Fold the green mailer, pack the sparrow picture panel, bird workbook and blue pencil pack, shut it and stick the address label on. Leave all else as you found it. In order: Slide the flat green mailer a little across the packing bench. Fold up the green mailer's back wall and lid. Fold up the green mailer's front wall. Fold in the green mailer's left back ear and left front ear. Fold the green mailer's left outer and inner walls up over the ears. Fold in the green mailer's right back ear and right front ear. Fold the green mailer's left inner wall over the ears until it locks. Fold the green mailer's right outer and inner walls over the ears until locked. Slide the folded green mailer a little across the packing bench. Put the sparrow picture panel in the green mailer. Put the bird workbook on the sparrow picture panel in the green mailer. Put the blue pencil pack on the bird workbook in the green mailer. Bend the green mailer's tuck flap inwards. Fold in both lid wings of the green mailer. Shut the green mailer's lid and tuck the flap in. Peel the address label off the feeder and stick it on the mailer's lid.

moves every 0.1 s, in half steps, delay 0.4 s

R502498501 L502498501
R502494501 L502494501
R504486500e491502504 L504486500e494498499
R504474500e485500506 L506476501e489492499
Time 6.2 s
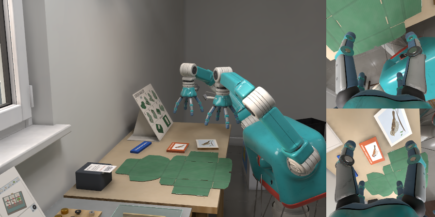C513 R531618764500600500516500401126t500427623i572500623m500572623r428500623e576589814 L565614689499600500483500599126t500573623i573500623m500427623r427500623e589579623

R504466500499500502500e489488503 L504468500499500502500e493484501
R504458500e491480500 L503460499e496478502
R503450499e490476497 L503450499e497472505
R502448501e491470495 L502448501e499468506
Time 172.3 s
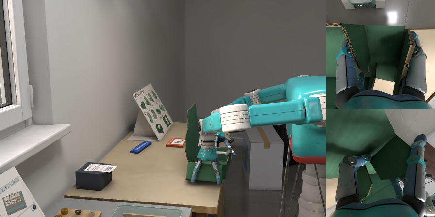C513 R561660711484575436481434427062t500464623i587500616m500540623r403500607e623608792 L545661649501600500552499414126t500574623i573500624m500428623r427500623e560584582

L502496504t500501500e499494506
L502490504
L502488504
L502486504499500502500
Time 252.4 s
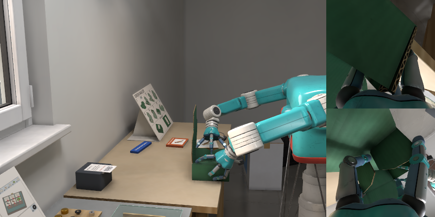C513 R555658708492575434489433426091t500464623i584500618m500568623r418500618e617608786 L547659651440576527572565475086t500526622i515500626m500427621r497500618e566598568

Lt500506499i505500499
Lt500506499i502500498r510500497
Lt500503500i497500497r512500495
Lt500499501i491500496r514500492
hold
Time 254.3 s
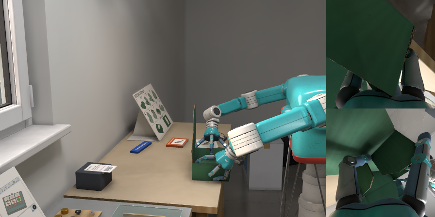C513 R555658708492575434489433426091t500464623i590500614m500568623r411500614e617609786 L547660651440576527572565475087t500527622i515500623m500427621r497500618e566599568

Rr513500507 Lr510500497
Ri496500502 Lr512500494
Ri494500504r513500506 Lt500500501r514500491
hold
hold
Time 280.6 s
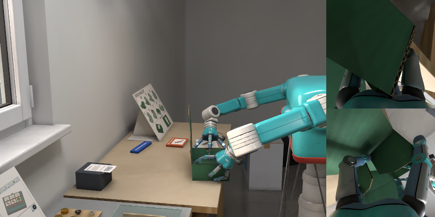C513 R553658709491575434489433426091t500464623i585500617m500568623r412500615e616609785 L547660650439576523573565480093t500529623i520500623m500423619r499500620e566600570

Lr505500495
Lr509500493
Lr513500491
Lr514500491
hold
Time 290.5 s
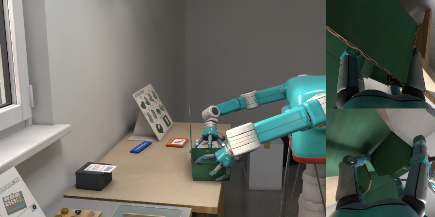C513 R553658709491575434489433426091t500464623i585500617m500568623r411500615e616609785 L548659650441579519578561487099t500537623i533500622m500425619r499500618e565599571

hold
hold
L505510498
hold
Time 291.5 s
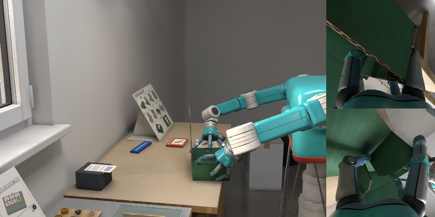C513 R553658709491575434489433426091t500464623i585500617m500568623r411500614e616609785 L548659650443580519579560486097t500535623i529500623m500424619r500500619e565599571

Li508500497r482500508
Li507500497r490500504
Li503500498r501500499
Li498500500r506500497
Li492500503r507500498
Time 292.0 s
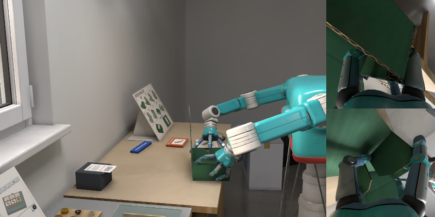C513 R553658709491575434489433426091t500464623i585500617m500568623r411500615e616609785 L548659650443580519579559486097t500535623i532500623m500424619r494500622e565599571

hold
Li492500503r503500499
Li491500502
Li491500500
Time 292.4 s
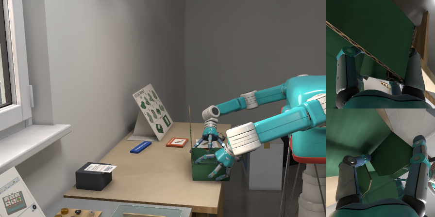C513 R553658709491575434489433426091t500464623i585500617m500568623r411500615e616609785 L548659650443580519579559486097t500535623i538500620m500424619r488500625e565599571

Li492500498
Li498500497
hold
hold
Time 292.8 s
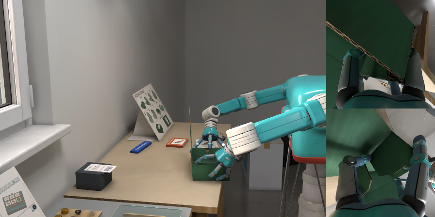C513 R553658709491575434489433426091t500464623i585500617m500568623r411500615e616609785 L548659650443580519579559486098t500535623i531500624m500424619r492500623e565599571

L502508497497500498500
L500506496498500503500
L500504496498500508500
L499502497497500510500
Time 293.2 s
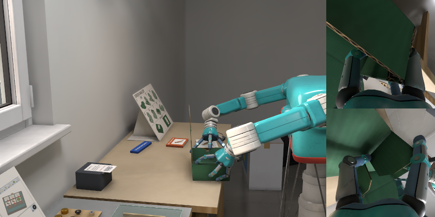C513 R553658709491575434489433426091t500464623i585500617m500568623r411500615e616609785 L548659650443580519579559486098t500535623i528500622m500423619r493500623e565599571

L501502498499502506500i503500500
Li506500501
L504502498i509500501
Li508500500
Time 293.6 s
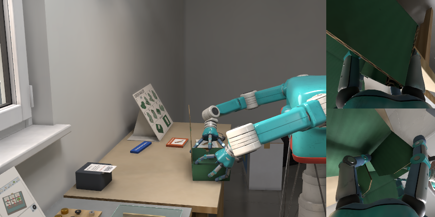C513 R553658709491575434489433426091t500464623i585500617m500568623r411500615e616609785 L548659650439577519576563487095t500535623i529500622m500426620r493500623e565600571

Li504500499
Ri496500502 Li498500499
Ri495500502 Li491500499
Li486500499
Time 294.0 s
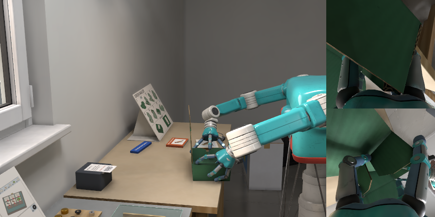C513 R553658708491575434489433426091t500464623i585500617m500568623r412500615e616609785 L547659650436575519574566486092t500535623i534500623m500429621r493500623e565601571

Ri494500502 Li486500499
Ri494500503 Li487500498
Ri494500503 Li490500498
Li496500499
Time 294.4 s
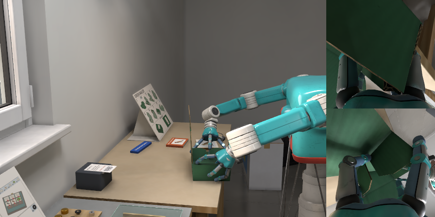C513 R553658708491575434489433426091t500464623i584500618m500568623r412500615e616609785 L547659650436575519574566487092t500535623i537500622m500430621r493500623e565601571

Li502500500
hold
hold
Li507500500
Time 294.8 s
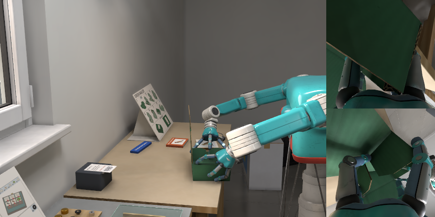C513 R553658708491575434489433426091t500464623i581500618m500568623r412500615e616609785 L547659650436575519574566486092t500535623i525500622m500430621r493500623e565601571

Li510500500
Li512500500
hold
Li502500500
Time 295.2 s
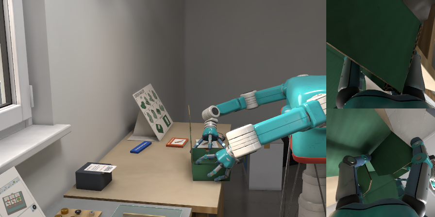C513 R553658708491575434489433426091t500464623i580500619m500568623r412500615e616609785 L547659650436575519574566486091t500535623i528500622m500430621r493500623e565601571

Li493500500
Li488500500
Li488500500m500489496
Li487500499m500485493
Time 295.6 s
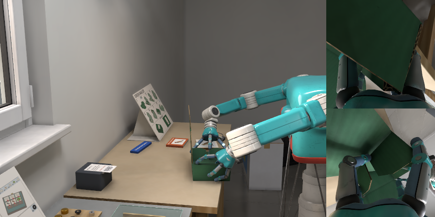C513 R553658708491575434489433426091t500464623i580500619m500568623r412500615e616609785 L547659650436575519574566487091t500535623i539500622m500430621r493500623e565601571

Li486500498m500483491
Ri504500499 Li490500498m500490494
Lt500501499i496500498m500500501
Ri505500498 Lt500502499i504500499m500506504
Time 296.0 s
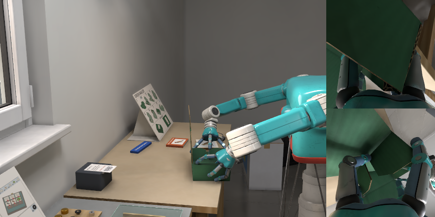C513 R553658708491575434489433426091t500464623i580500619m500568623r412500615e616609785 L547659650436575519574566486093t500535623i533500623m500428621r493500623e565601571

hold
Ri500500499
Ri499500500 Lt500500501i505500501m500503501
Lt500499502i506500502
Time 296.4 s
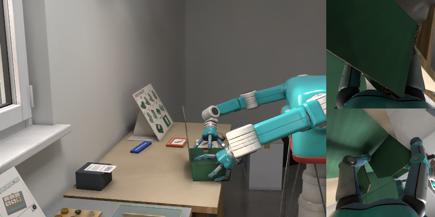C513 R553658708491575434489433426091t500464623i582500619m500568623r413500616e616609785 L548659650437576519574565486107t500534623i525500622m500414614r493500623e565601571

Li507500502
Lt500499502i505500502
Lt500500501i501500500
Lt500501500i495500499
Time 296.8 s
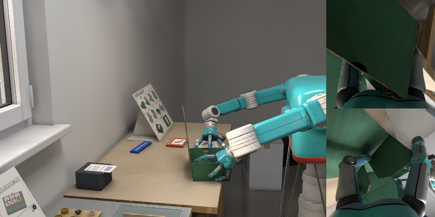C513 R553658708491575434489433426091t500464623i582500618m500568623r413500616e616609785 L547659650437576519574565486102t500535622i530500622m500420618r493500623e565601571

Lt500502498i490500497
Lt500503497i487500496m500498500
Lt500504497i486500496
Li487500495m500498500
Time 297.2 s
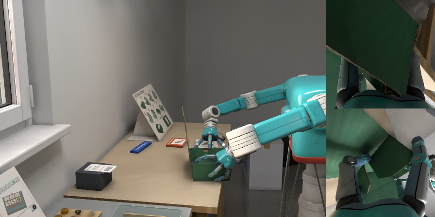C513 R553658708491575434489433426091t500464623i582500618m500568623r413500616e616609785 L548659650437576519575565486099t500533625i537500624m500421618r493500623e565600571

Li490500497m500497500
Lt500500502i494500499m500497499r499500500
Lt500497504i498500501m500497499
Lt500495505i503500502
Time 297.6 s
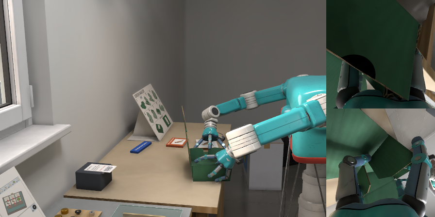C513 R553658708492575434489433426091t500464623i582500618m500568623r414500616e616609785 L547659650437576519574565486103t500536622i530500621m500419618r493500623e565601571

Lt500499501i506500501r501500500
Li508500500
Lt500502497i507500500
Lt500503496i504500499
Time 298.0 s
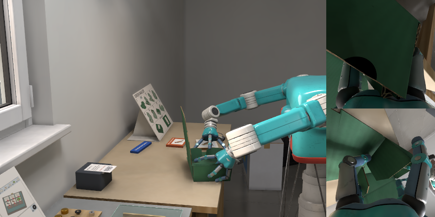C513 R553658708492575434489433426091t500464623i582500618m500568623r414500616e616609785 L548659650437576519574565485106t500535622i528500622m500416617r491500623e565601571

Li499500499
Li493500499
Lt500500502i488500499
Lt500499503i487500499
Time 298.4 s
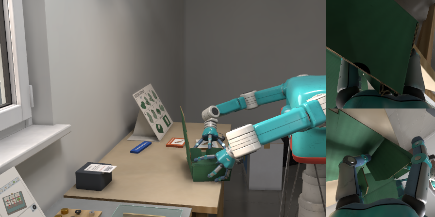C513 R553658708492575434489433426091t500464623i582500618m500568623r414500616e616609785 L547659650437576519574565486106t500534623i536500623m500415617r492500623e565600571

L501498498t500497504i487500499
Lt500496504i488500499r501500499
L499500497t500496503i491500498
Lt500498502i495500498
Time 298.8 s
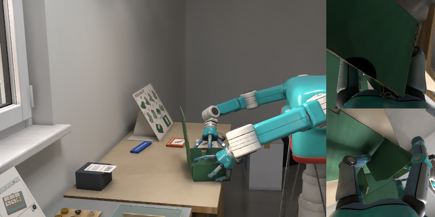C513 R553658708492575434489433426091t500464623i582500618m500568623r414500616e616609785 L547659650437576519574565486108t500537621i534500622m500415617r492500624e565601571

Lt500501499i499500497
Lt500504497i504500497
L500498500500496500500t500507494i506500497
L501498498500494500500t500508494i506500498
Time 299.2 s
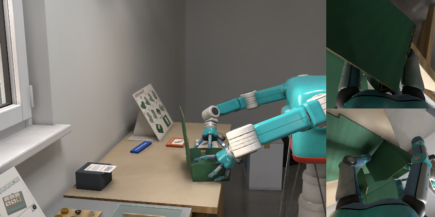C513 R553658708492575434489433426091t500464623i582500618m500568623r414500616e616609785 L548659649438576519575565486104t500532625i528500623m500415617r492500623e565600571

L501496498499492502500t500507495
L501496498501490503500t500502501i501500502r499500501
L503496499500492500500t500497504i495500503
L503498499500496500500t500494505i492500503
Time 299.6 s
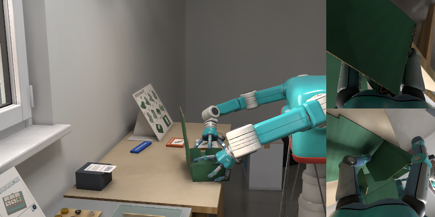C513 R553658708492575434489433426091t500464623i582500618m500568623r414500616e616609785 L547660649437576518575565486106t500534622i532500621m500415617r493500623e565601571

Lt500490506i492500503
Lt500490505i490500501
Lt500490503i489500499
L500498500t500495500i490500496
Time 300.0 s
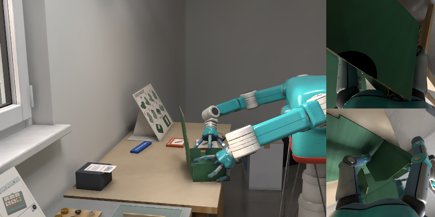C513 R553658708492575434489433426091t500464623i582500618m500568623r414500616e616609785 L547659649436576514575565491110t500539620i537500622m500415617r492500623e565602573

Lt500501496i497500497
Lt500510495i504500497
Lt500510494i507500497
Lt500509494i507500497
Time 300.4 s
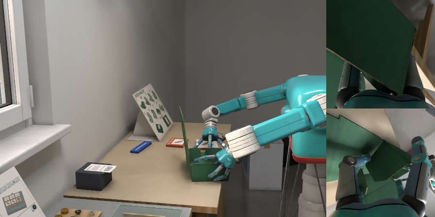C513 R553658708492575434489433426091t500464623i582500618m500568623r414500616e616609785 L547659649436576514575565491101t500530627i530500625m500415617r492500624e565602573

hold
Lt500496503i494500501
Lt500494505i492500503
Lt500493505
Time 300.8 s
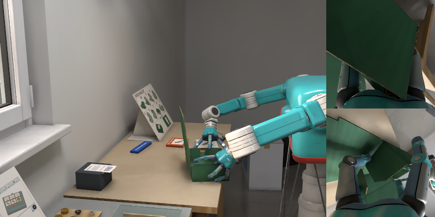C513 R553658708492575434489433426091t500464623i582500618m500568623r414500616e616609785 L547659649436576514575565491107t500535622i534500622m500415617r492500624e565602573

Lt500493504i492500502
Lt500493503i489500500
Ri505500497r495500495 Lt500495501i489500498
Ri515500489r490500492 Lt500500498i491500496
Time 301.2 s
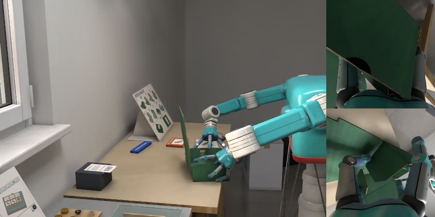C513 R553658708492575434489433426091t500464623i582500618m500568623r414500616e616609785 L547659649436576514575565491108t500536622i535500622m500415617r492500624e565602573

Ri515500489r489500491 Lt500504495i498500497
Rr492500493 Lt500510494i504500497
Lt500509493i506500497
Lt500500501i500500499
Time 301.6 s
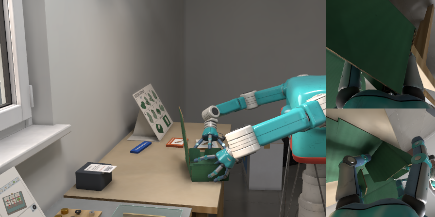C513 R553658708492575434489433426091t500464623i583500618m500568623r414500616e616609785 L547659649436576514575565491103t500531626i530500625m500415617r492500624e565602573

Lt500494505
Lt500491506i494500501
Lt500490505i492500502
Lt500491503i490500501
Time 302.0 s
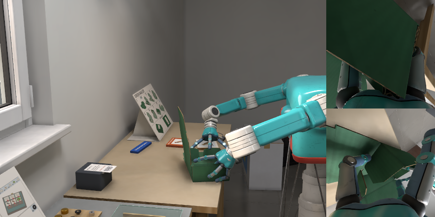C513 R553658708492575434489433426091t500464623i597500608m500568623r403500608e616609785 L547659649436576514575565491110t500538620i534500622m500415617r492500624e565602573

Lt500495501i490500500
Lt500502496i491500497
Lt500510495i495500497
R500496500500498500500 Lt500510495i501500497
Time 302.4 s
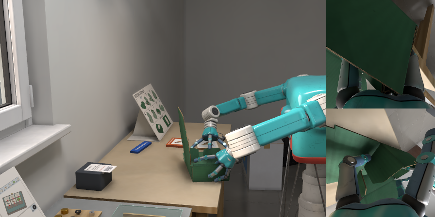C513 R553658708492575434489433426091t500464623i597500607m500568623r404500608e616609785 L547659649436576514575565491103t500532626i533500623m500415617r492500624e565602573

R491498504500494500500
R481498510500490500500 Lt500500501i503500500
R477498508500488500500 Lt500497502i503500500r501500499
R477496503500486500500 Lt500494503r502500498
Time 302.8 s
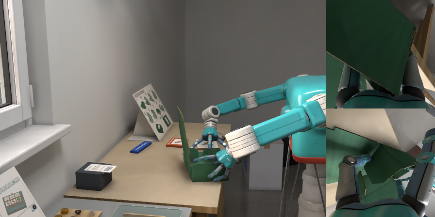C513 R553658708492575434489433426091t500464623i597500607m500568623r404500608e616609785 L547659649436576514575565491103t500532624i529500623m500415617r492500624e565602573

R478498494500484500500 Lt500494503
R479500488500484500500 Li498500500r501500500
R487500483500490500500 Lt500498500i496500500r500500501
R496498479501494503500 Lt500502497i493500500
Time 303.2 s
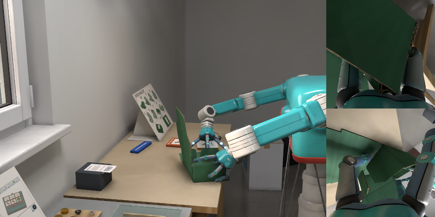C513 R550658710496575434494433426091t500464623i597500607m500568623r404500608e613609782 L547659649436576514575565491107t500535623i533500622m500415617r491500624e565602573

R502498485 Lt500506494i492500499
R501498494500500500500 Lt500510494i491500499
Rr497500498 Lt500509494i492500498
Rr496500497
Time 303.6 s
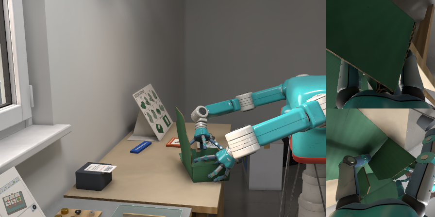C513 R545659708504574433502433426091t500464623i597500607m500568623r404500608e608609775 L547659649436576514575565491103t500531626i534500623m500415617r493500623e565602573

R503496499r498500499 Lt500494505i504500499r501500499
Rr501500501 Lt500493506i508500499r502500498
Lt500492506i510500499r503500497
Rr502500501 Lt500490505i508500500r504500497
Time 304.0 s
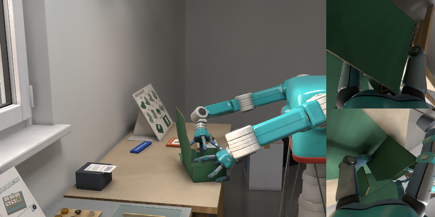C513 R545659706504574433503433426091t500464623i597500607m500568623r402500607e607610774 L547659649436576514575565491111t500539619i529500623m500415617r491500624e565602573

Rr502500501 Li503500500
Rr503500502 Lt500495501i496500501r502500499
Rr505500504
Rr503500502
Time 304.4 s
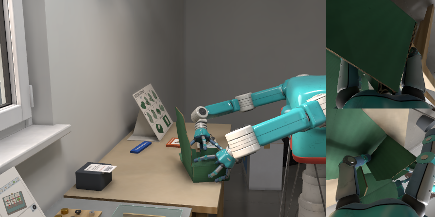C513 R545659706504574433503433426091t500463623i597500607m500568623r401500606e607610774 L547659649436576514575565491106t500535623i535500622m500415617r492500623e565602573

Ri492500506r501500501
Ri491500507r509500507
Rr512500509
Rr513500510
